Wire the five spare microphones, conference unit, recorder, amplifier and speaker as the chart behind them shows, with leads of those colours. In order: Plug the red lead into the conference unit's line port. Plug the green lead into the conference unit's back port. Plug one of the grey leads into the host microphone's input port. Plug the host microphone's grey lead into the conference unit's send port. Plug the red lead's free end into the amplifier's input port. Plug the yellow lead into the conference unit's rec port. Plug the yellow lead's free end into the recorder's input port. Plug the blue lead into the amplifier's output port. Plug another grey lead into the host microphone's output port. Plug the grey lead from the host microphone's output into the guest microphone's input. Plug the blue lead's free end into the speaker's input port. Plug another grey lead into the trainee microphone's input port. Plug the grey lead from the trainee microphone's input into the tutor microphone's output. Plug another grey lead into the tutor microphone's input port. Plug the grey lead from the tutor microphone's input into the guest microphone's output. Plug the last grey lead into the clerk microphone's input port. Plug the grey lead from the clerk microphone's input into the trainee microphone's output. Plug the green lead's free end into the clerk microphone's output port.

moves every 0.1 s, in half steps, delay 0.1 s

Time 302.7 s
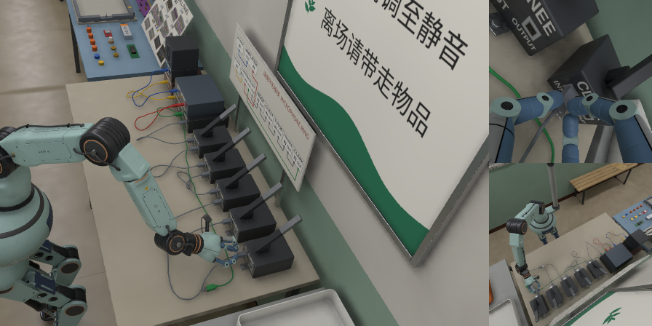C544 R527826486578552535560457432019t500479646i509505641m481510645e432722488

R412496489500436502500t500498501i508505504
R416504491500430504500i505503503
R420504493498430504500
R422504493498430502500
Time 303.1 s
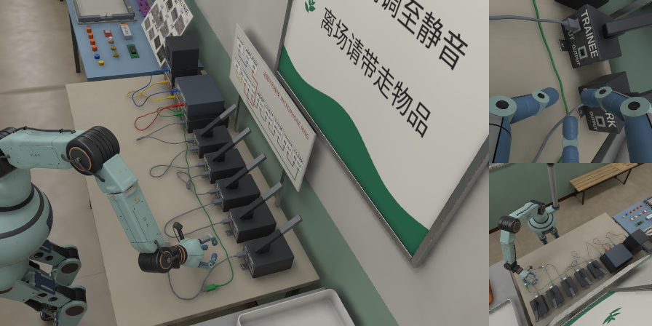C544 R510824485557553563582457462030t500476647i519511646m479512646e430724479

R422504495498430502500i501501500
R418506495498428504500
R416506497498430504500
R420518501498440502500
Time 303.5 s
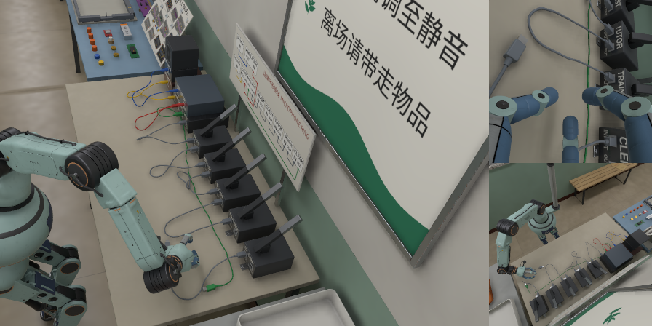C544 R489825484513554583590458513031t500476647i520512647m479512646e431733472

R424532507500450502500
R450536510500470502500
R480532510
R494520506500496500500
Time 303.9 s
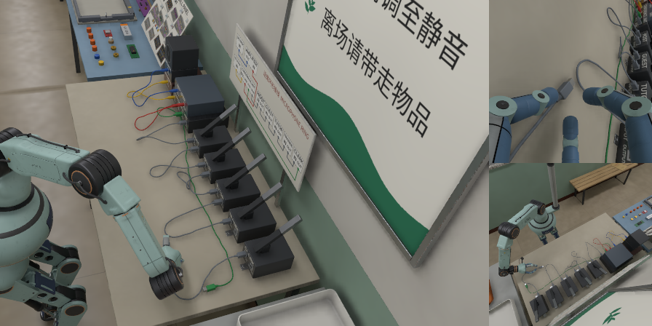C544 R476830485490554583583458538032t500476647i520512647m479512646e432736472

hold
R500502500
hold
R500502502
R504504514
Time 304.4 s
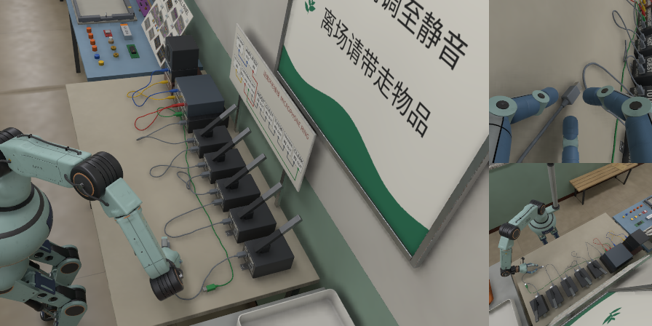C544 R475833486488554583582458539032t500476647i520512647m479512646e433738472

R506508528500502500500
R508510534
R508510534500502500500
R504516526
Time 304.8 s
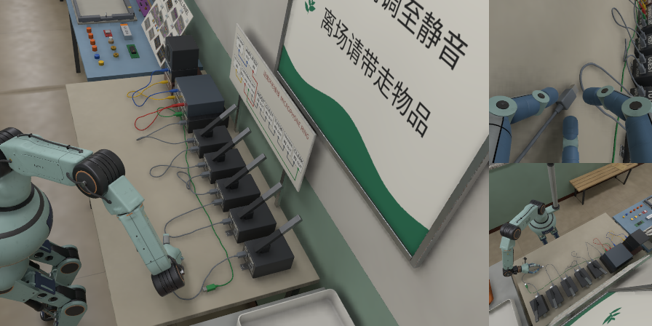C544 R476834491489554583582458538032t500476647i520512647m479512646e434738475

R500520514500502500500t500505500i496497500m503498500
R500518506t500512500i490494500m509495500
R500512502t500512500i490494500m510495500
R500508500t500504500i495497499m508495500
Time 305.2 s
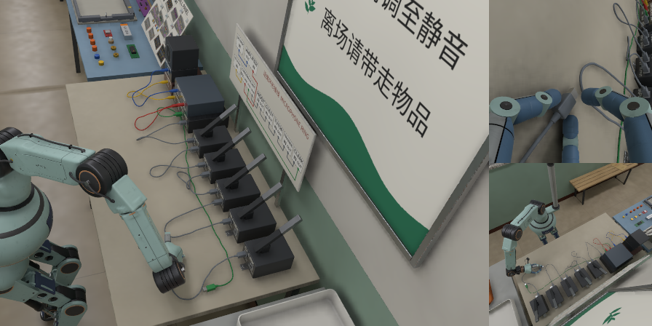C544 R477838495490554583583458537019t500485646i515509647m484510646e435739476

R502506500m500498499
Rt500504497i494496496m507492495
Rt500510495i487493492m513488490
Rt500514493i483490489m518485487
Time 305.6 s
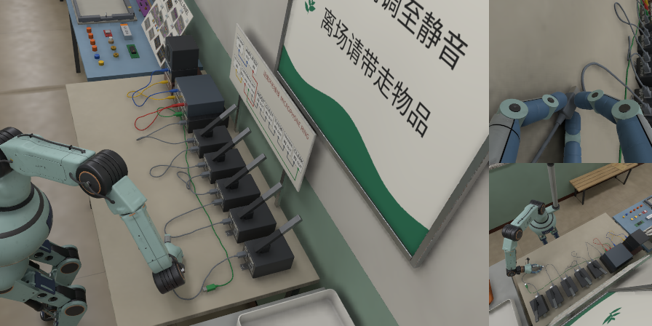C544 R477838495490554583583458537013t500487646i511506645m486512647e435739476

Ri488493492m517485488
Ri489494493
hold
R500502500m516484489
R498490500500506500500
R496472500500512500500
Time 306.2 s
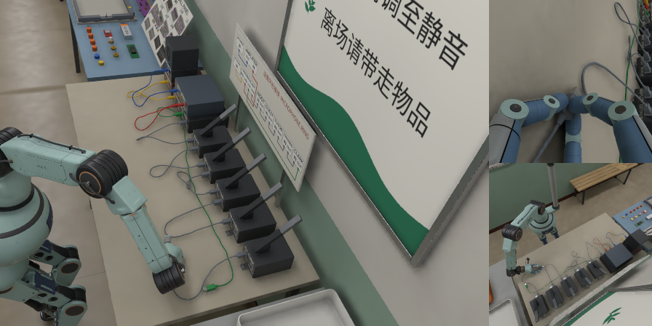C544 R477838495491554584584458536007t500488646i504503642m487511646e435738476

R492452502498524500500t500511494i494497496m514485490
R492440504498538498500t500509496i497499499m511487493
R494446506500548498500
R496460508500552500500m511487492
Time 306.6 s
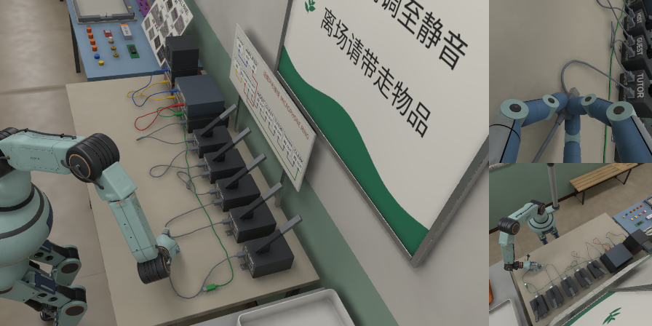C544 R476827496514555582590458513007t500487646i504502642m487510646e428722478

R498468510500556500500t500510495
R502470514502560500500
R512476516502560500500
R526484516500562500500
